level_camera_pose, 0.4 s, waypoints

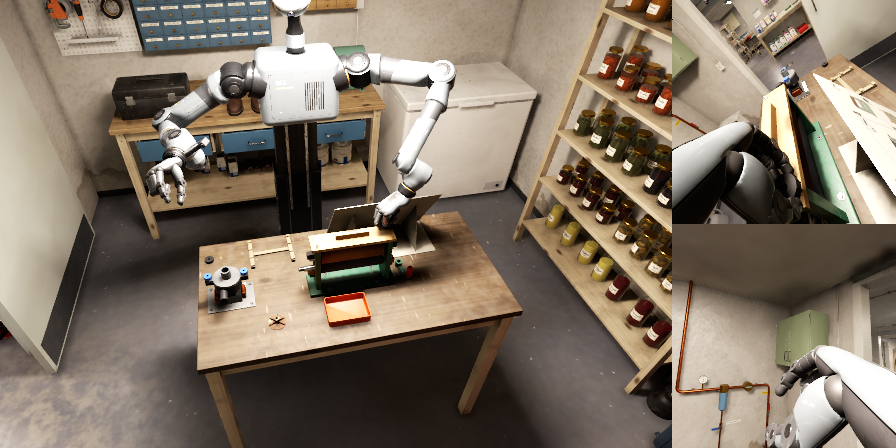R -426 730 916, 31 56 -76, -50 -59 -64, 19, tips 16 22 123, 26 70 125, 6 44 75, -13 40 67. L 187 1039 1176, 1 100 0, 88 -1 47, 25, tips 17 -23 123, 25 -64 124, 6 -65 123, -13 -41 62. Base. Camera 1288, 1 66 75, 100 -1 0
R393683479531556424450441436019t500500500i500500500m500500500r500500500 L547760544501600500588499547025t500500500i500500500m500500500r500500500 B500500500

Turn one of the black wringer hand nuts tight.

R393683479531557424450441436019m500500499r500500499 L546760543500600500596500473010t501482495i500506498m500505498r500500496 B500500499
